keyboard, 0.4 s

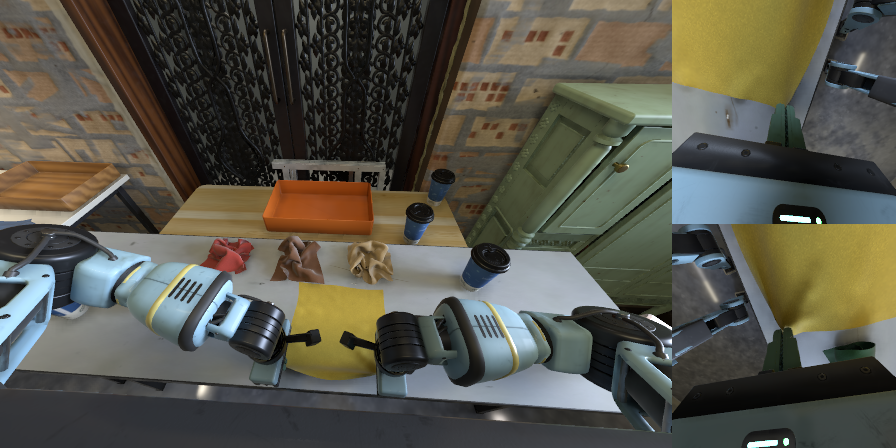R 104 593 119, 1 100 0, 9 0 100, 2. L -126 593 138, 1 100 0, -9 0 -100, 1. Base. Head 3 45. Camera 630, 0 71 71, 100 0 0

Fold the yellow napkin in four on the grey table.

R> d2 r22 w10 x1 L> r23 w11 z3
